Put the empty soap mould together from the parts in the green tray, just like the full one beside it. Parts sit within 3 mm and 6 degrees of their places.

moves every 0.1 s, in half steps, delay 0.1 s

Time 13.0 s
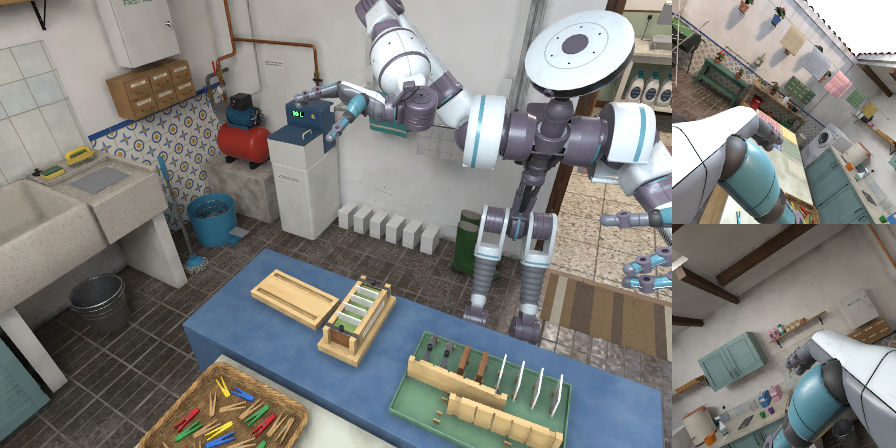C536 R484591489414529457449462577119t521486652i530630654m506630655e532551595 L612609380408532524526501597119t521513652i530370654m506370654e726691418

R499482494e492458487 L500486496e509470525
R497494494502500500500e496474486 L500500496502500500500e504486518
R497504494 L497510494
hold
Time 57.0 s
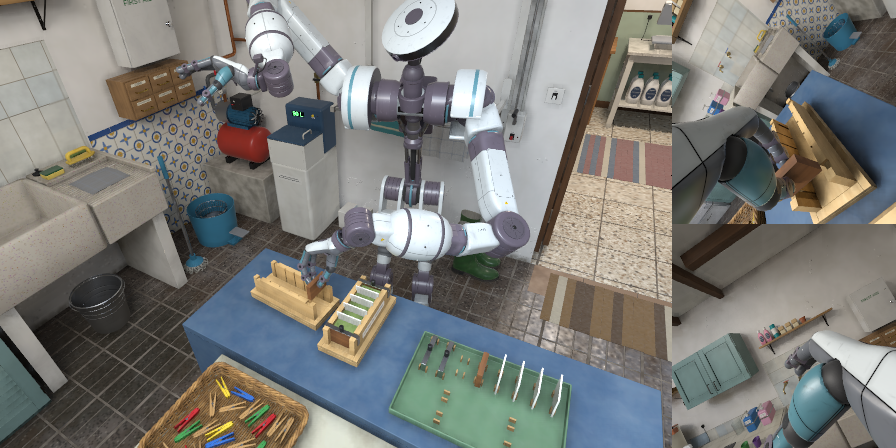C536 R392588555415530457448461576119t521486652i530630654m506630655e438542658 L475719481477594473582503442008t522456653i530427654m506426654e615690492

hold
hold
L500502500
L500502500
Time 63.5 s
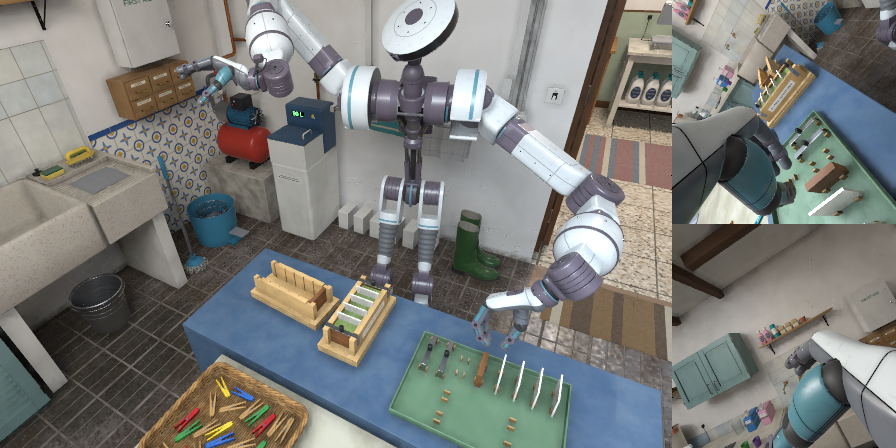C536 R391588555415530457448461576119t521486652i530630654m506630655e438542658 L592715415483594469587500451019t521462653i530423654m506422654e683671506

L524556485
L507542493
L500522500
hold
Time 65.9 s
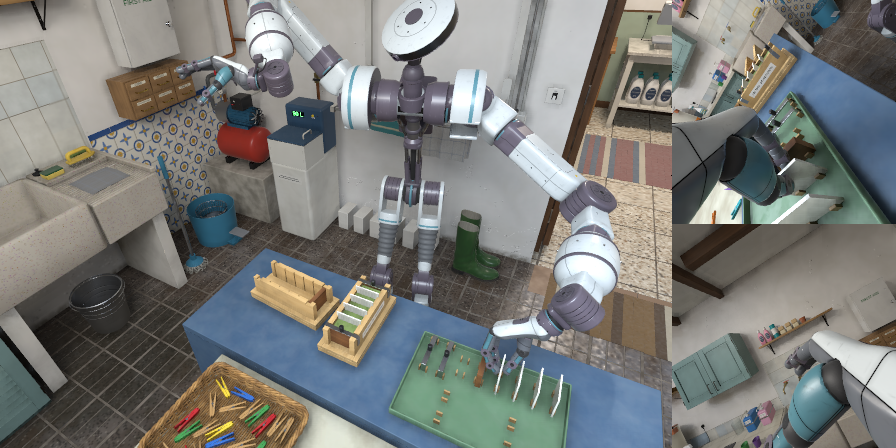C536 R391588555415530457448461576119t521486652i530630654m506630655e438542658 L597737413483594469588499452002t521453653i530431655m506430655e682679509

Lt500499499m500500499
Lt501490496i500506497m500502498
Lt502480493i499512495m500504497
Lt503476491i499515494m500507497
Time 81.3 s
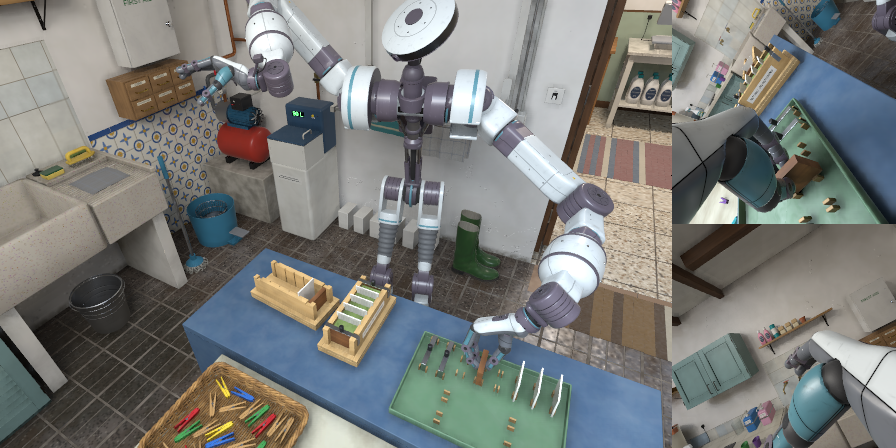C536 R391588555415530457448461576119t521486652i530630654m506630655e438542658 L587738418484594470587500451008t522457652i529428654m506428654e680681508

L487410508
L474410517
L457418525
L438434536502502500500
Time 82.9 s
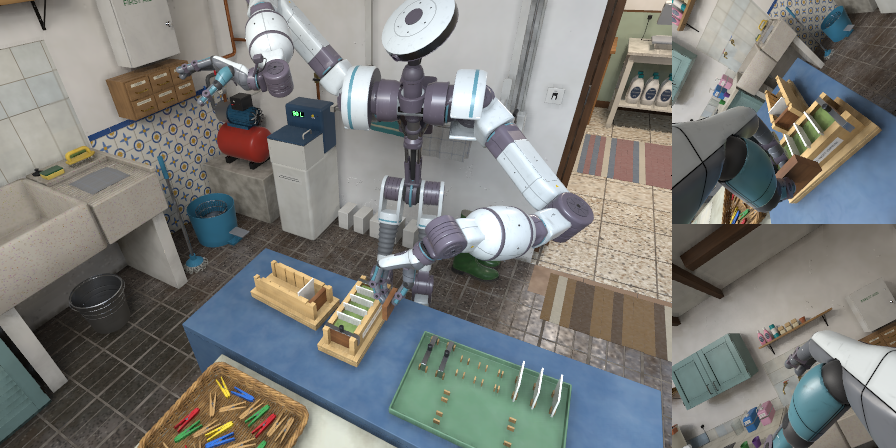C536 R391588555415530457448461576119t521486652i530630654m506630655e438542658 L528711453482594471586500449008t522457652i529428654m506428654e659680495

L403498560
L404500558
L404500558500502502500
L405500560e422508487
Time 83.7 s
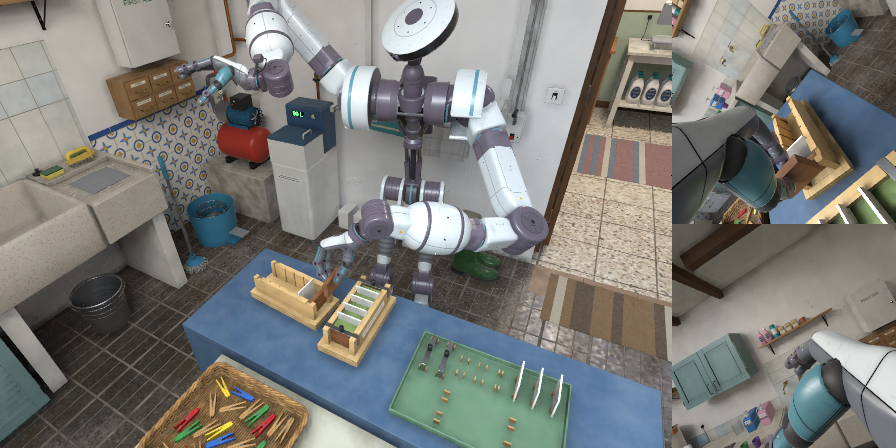C536 R391588555415530457448461576119t521486652i530630654m506630655e438542658 L485712479481594472584501446008t522457652i529428654m506428654e626686490

L405500560500502502500
L404500558
L405500560498504502500
L405500560
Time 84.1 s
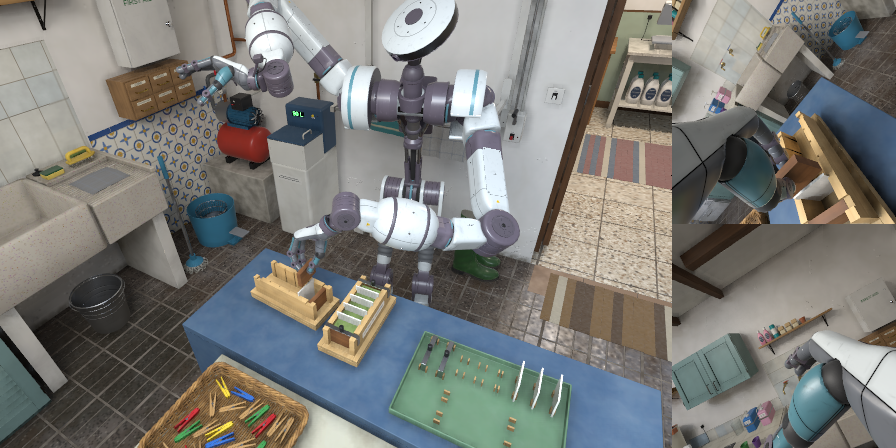C536 R391588555415530457448461576119t521486652i530630654m506630655e438542658 L465712491480594472584502445008t522457652i529428654m506428654e607687490

L405500560
L404500558500502502500
L408500556e412490521
L414502553
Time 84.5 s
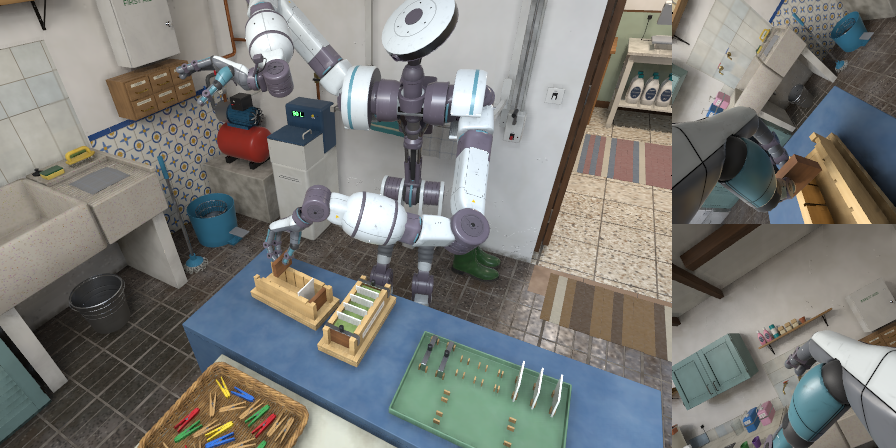C536 R391588555415530457448461576119t521486652i530630654m506630655e438542658 L444712503479594473583502444008t522457652i529428654m506428654e586687494

L433512543
L461526525500502502500t501480493m501508496
L485526510
L496514500
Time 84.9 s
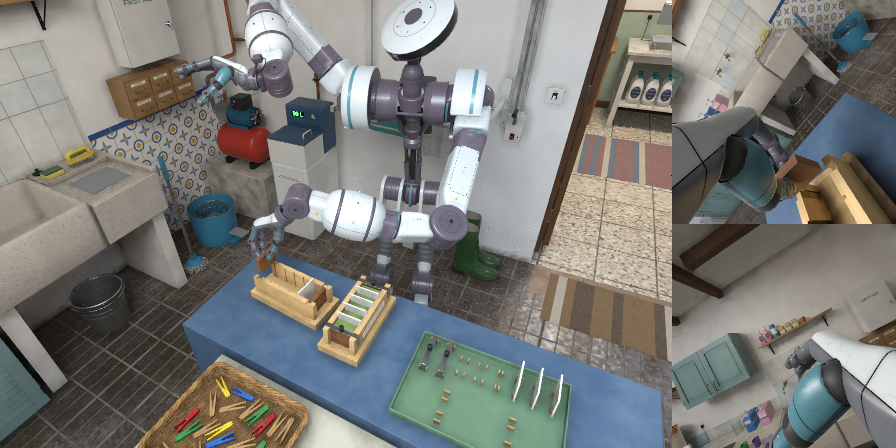C536 R391589555415530457448461576119t521486652i530630654m506630655e438542658 L432715511479594473582502443008t522457652i529428654m506428654e573687498

hold
hold
hold
L502508502500502500500
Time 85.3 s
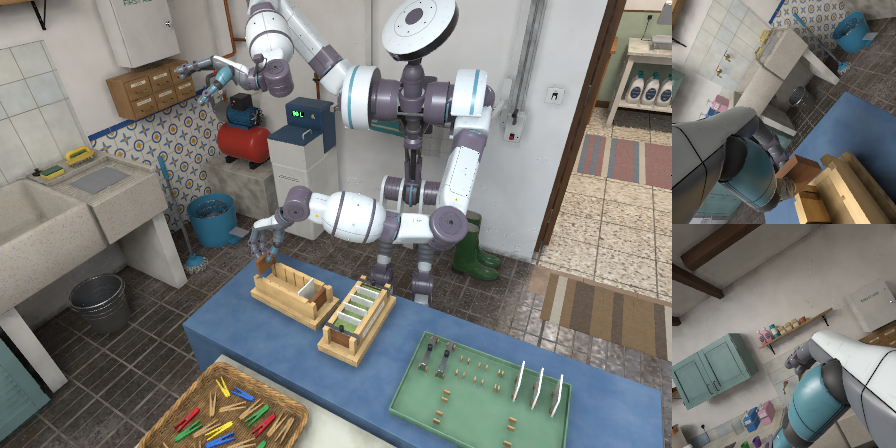C536 R392588555415530457448461576119t521486652i530630654m506630655e438542658 L432716511478594473582503443008t522457652i529428654m506428654e573688499

L504516501500506498500
L504514500
hold
L500500500
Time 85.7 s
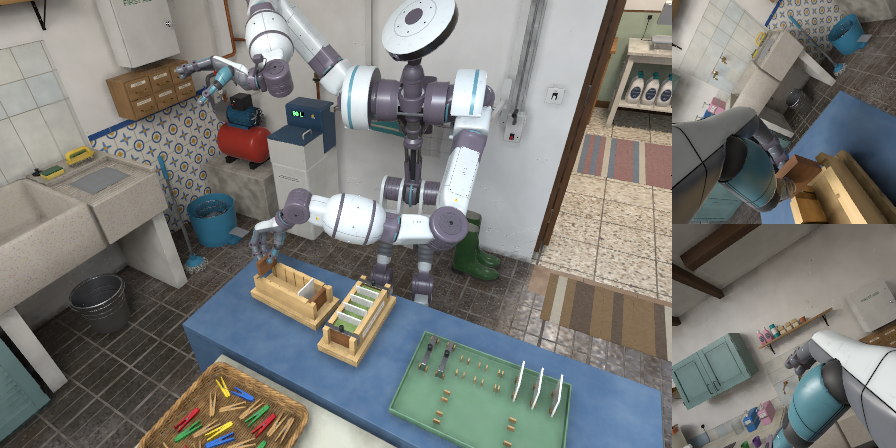C536 R391588555415530457448461576119t521486652i530630654m506630655e438542658 L433718511478594473580502441008t522457652i529428654m506428654e573688499

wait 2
L500502500
L500504502
L500508502
L500508500
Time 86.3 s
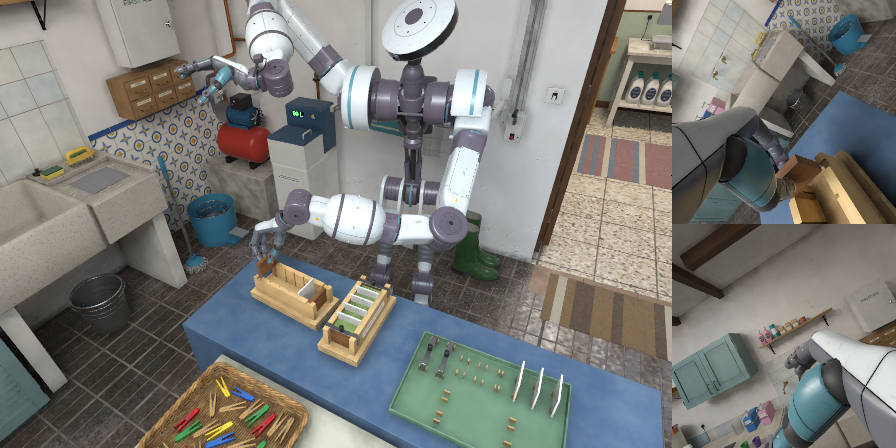C536 R391588555415530457448461576119t521486652i530630654m506630655e438542658 L433719511478594473580502441008t522457652i529428654m506428654e573689499

L500508500
L500506500
L500506500
L500502500
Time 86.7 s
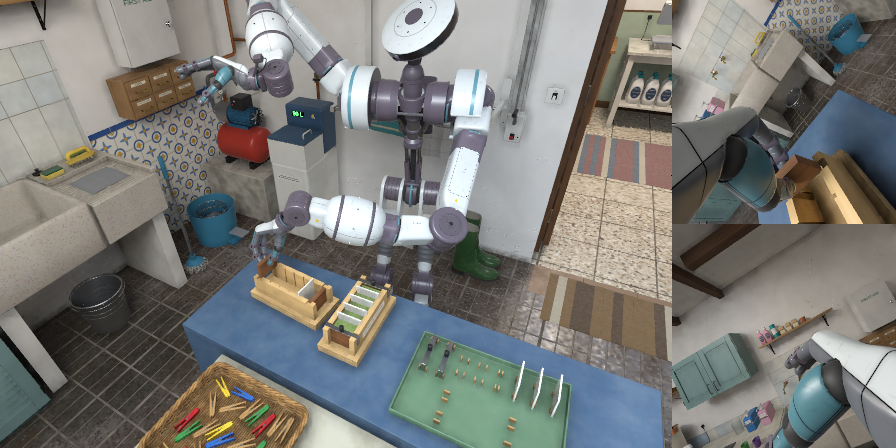C536 R391588555415530457448461576119t521486652i530630654m506630655e438542658 L432721511478594473580502441008t522457652i529428654m506428654e573689500

hold
hold
L500504500502502498500
L500510502
L500518502
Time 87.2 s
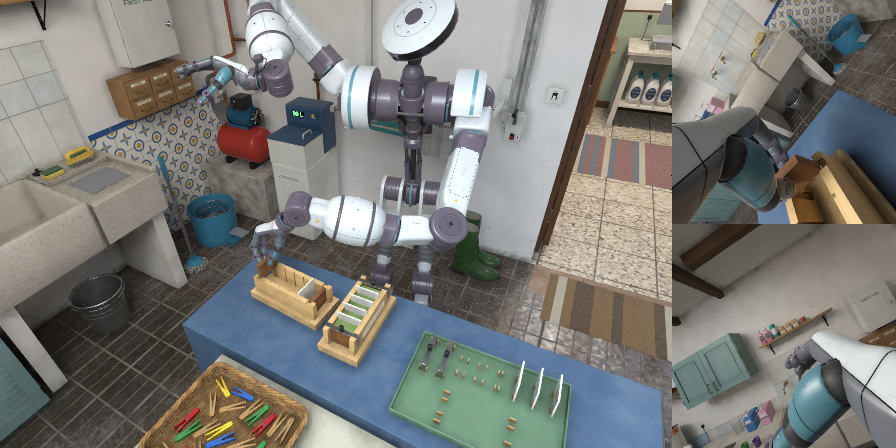C536 R391588555415530457448461576119t521486652i530630654m506630655e438542658 L433721511478594474580502440008t522457652i529428654m506428654e573689500

L502524500
L502530498
L500532500
L500534500
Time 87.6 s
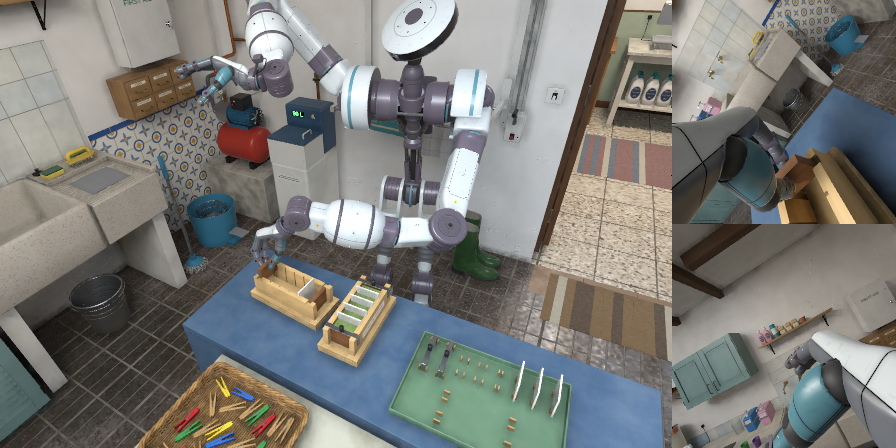C536 R391588555415530457448461576119t521486652i530630654m506630655e438542658 L433726511479594474580502440008t522457652i529428654m506428654e574691501

L500532500
L500530500
L500524500
L500516500
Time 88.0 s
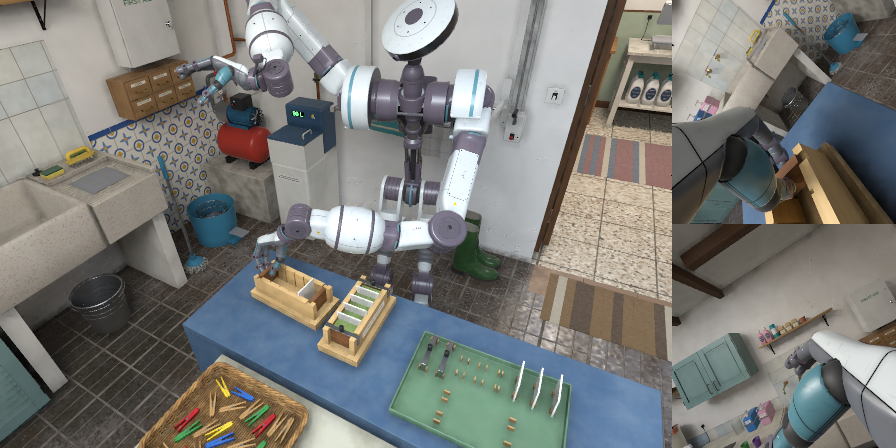C536 R391588555415530457448461576119t521486652i530630654m506630655e438542658 L433733511479594474580502440008t522457652i529428654m506428654e574694503

L500512500
hold
hold
hold
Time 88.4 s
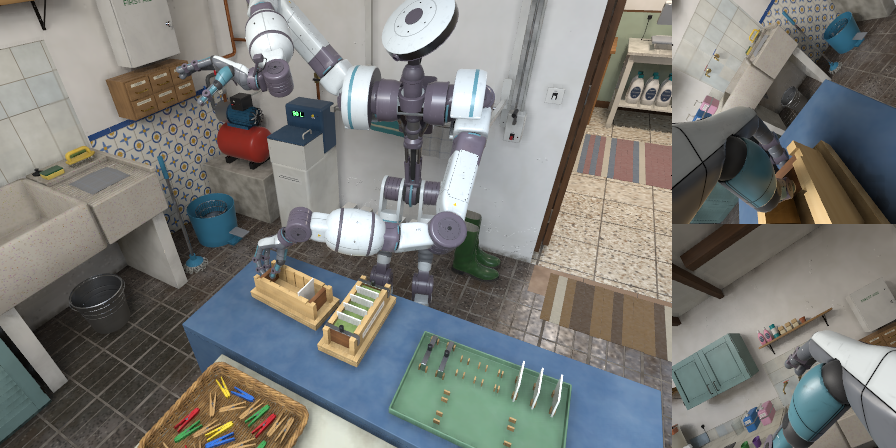C536 R392588555415530457448461576119t521486652i530630654m506630655e438542658 L433735511478594474580502440008t521457652i529428654m506428654e574695503

Lt501485495i500511496m500506497
Lt500495499i500504499m500502499
Lt500501500i500499500m500499500
hold
Li500499500m500499500
Lt500500499i500499500m500499500
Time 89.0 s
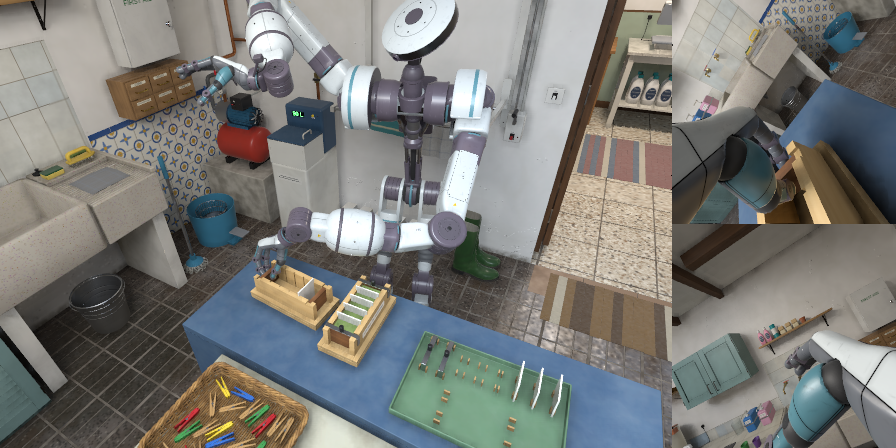C536 R391588555415530457448461576119t521486652i530630654m506630655e438542658 L433735511479594474580502440012t521459653i529426655m506427654e574696503

Lt500502500i500498500m500498500
Li500498500m500497500
L500498500m500498500
L500482500i500498500
L500460500m500499500
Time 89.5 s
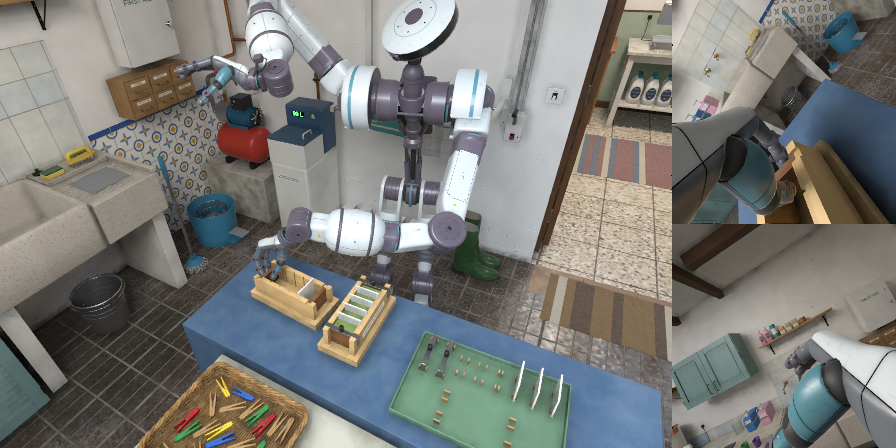C536 R391588555415530457448461576119t521486652i530630654m506630655e438542658 L433735511479594474580502440016t521460653i529424655m506424654e574696503

L502434498
L508420497t500501500
L530422484500498500500e520464467
L554438467
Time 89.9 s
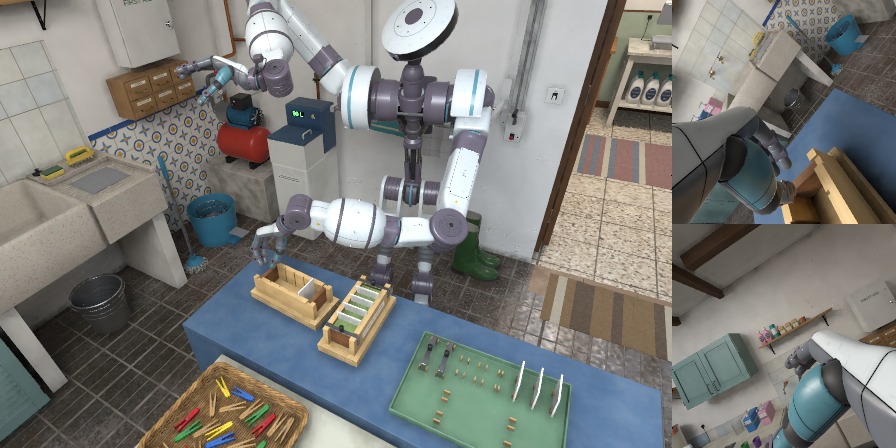C536 R391588555415530457448461576119t521486652i530630654m506630655e438542658 L434721511478594474580502440018t521461653i529423655m506423654e574691500

L579466450500498500500
L592488442500498500500
L599500439
L597500440500498498500
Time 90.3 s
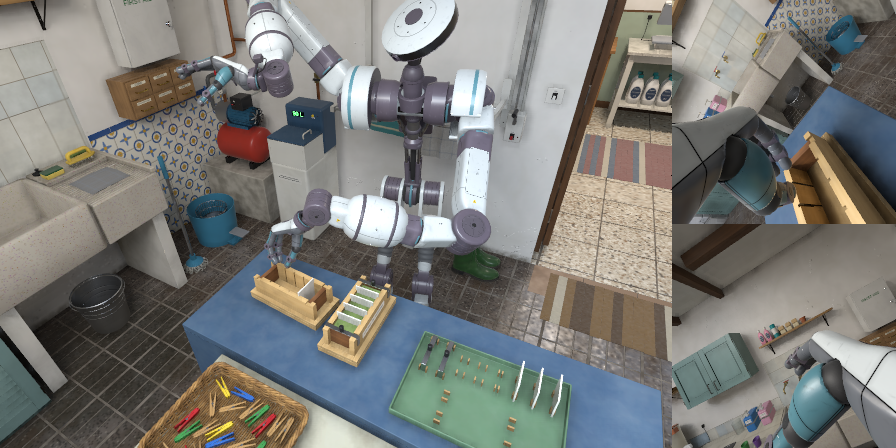C536 R391588555415530457448461576119t521486652i530630654m506630655e438542658 L450715501478594473581502441018t521461653i529423655m506423654e588688494

L598502442500498498500
L596502442
L598502442500498498500
L597502440500496498500
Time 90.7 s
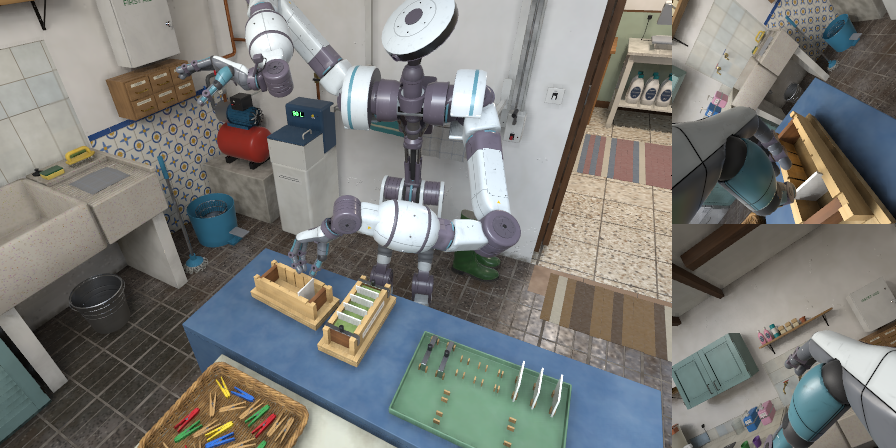C536 R391588555415530457448461576119t521486652i530630654m506630655e438542658 L471714489479594472582501442018t521462653i529423655m506423654e608689491

L597502440e594488497
L598502442e593486499
L595500440500498500500e589486503
L596502442
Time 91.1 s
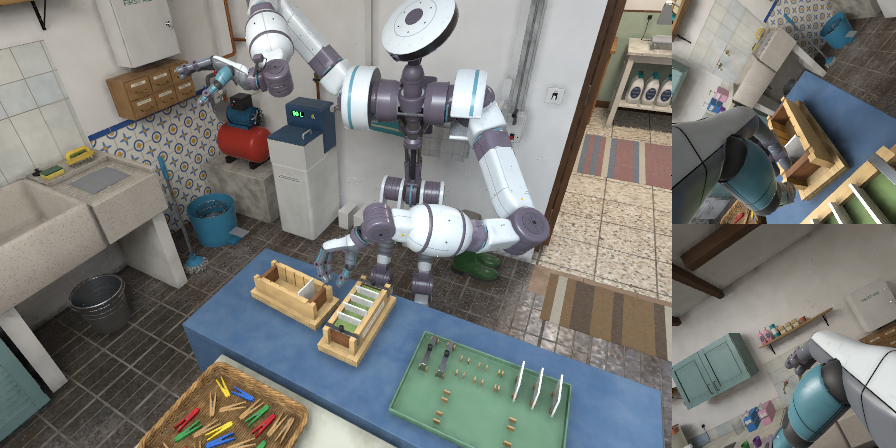C536 R391588555415530457448461576119t521486652i530630654m506630655e438542658 L491715476479594471583501444018t521462653i529423655m506423654e628687490

L596500442500496498500
L598500442
L596500442
L595500440500498500500
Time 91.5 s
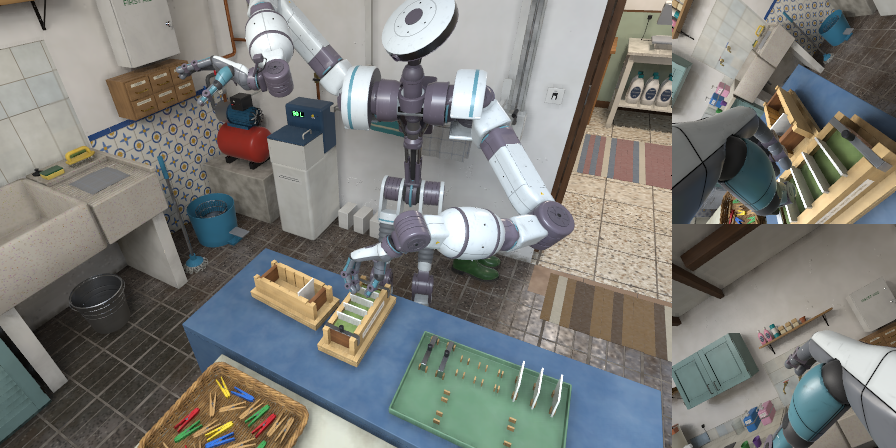C536 R391588555415530457448461576119t521486652i530630654m506630655e438542658 L512715465480594471584501445018t521462653i529423655m506423654e645684493

L596502442500496500500
L598502442e569478518
L596500442500498498500e562474517
L595498440500498498500
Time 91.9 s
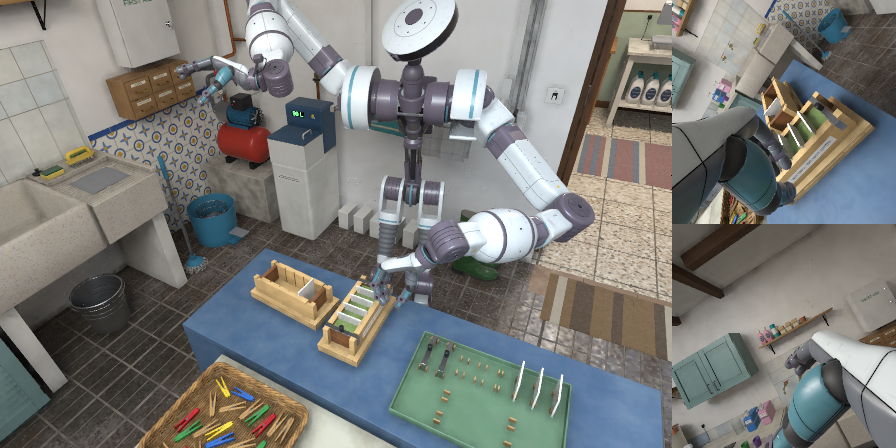C536 R391588555415530457448461576119t521486652i530630654m506630655e438542658 L532715452480593470584501446018t521462653i529423655m506423654e661681497

L596500442
L598502442500496498500
L596502442
L596500442e544478517
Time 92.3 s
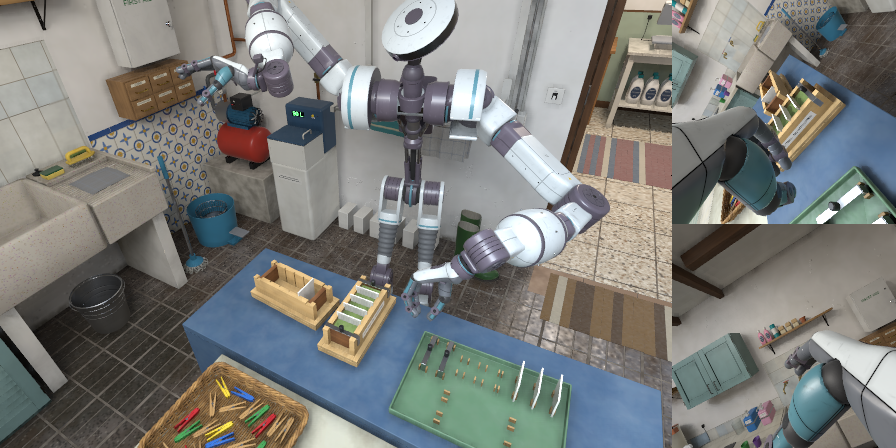C536 R391588555415530457448461576119t521486652i530630654m506630655e438542658 L552715440481594470585500448018t521462653i529423655m506423654e672677501

L596500442500498500500e540476515
L597498440500496500500
L595500440
L596502442498498498500
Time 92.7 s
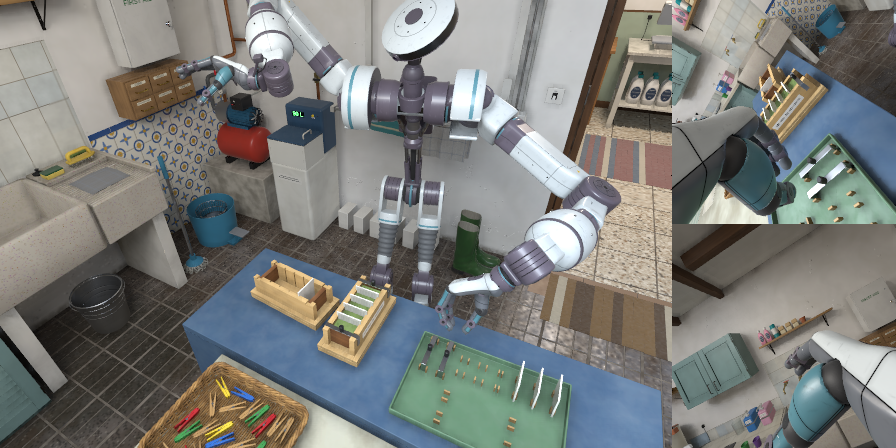C536 R391588555415530457448461576119t521486652i530630654m506630655e438542658 L573714428481593470586501449018t521462653i529423655m506423654e681673505

L596502442498498498500
L596500442500496498500e519482506
L594502444500496498500e514482502
L590508447e508486501
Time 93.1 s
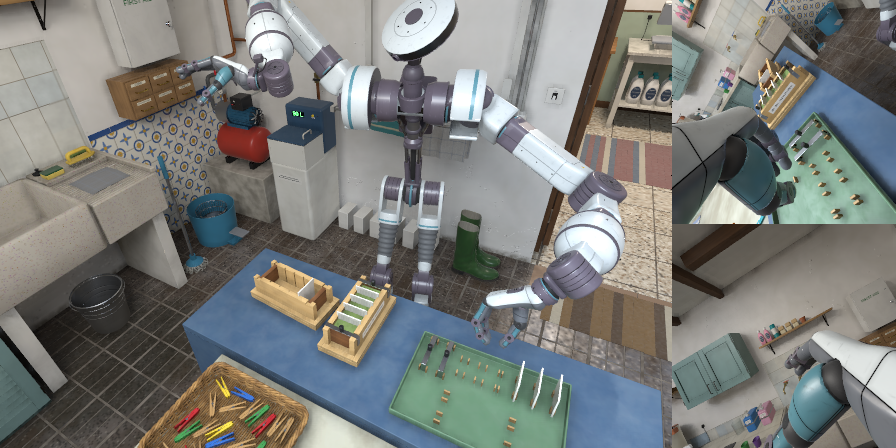C536 R391588555415530457448461576119t521486652i530630654m506630655e438542658 L593715416482593469587500451018t521462653i529423655m506423654e685670507

L569528455
L550550468500498498500
L524558485
L509544493
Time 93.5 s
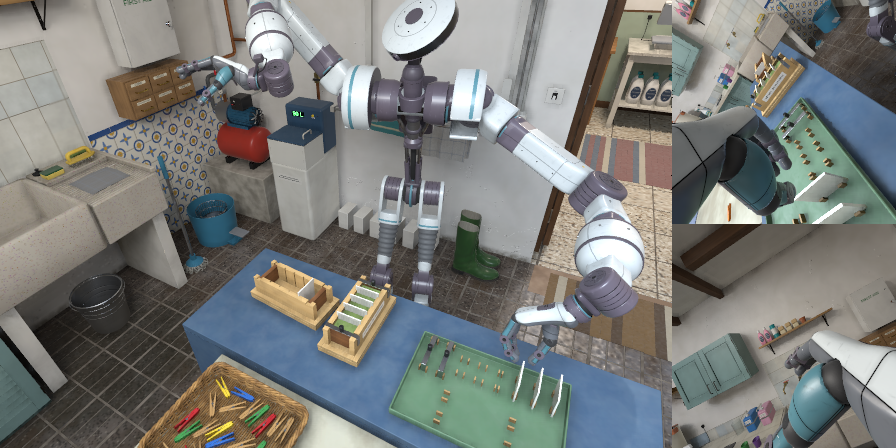C536 R392588555415530457448461576119t521486652i530630654m506630655e438542658 L607722408483593469587500452018t521462653i529423655m506423654e686670508

L500524500
hold
hold
L500500500
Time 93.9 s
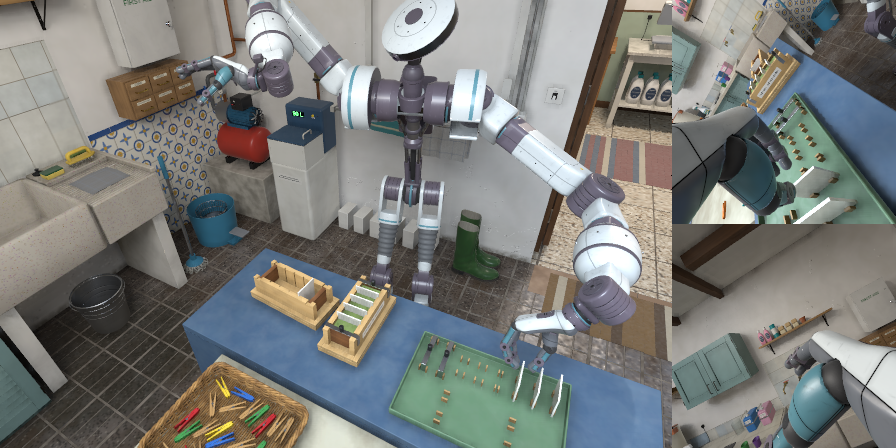C536 R391588555415530457448461576119t521486652i530630654m506630655e438542658 L607726408483593469588500452018t521462653i529423655m506423654e685672508

L500504498i501502500m500501500
L500518498i501500500m500499500
L500532498t501495499i500504499m500501500
L498538498t500500501i500501500
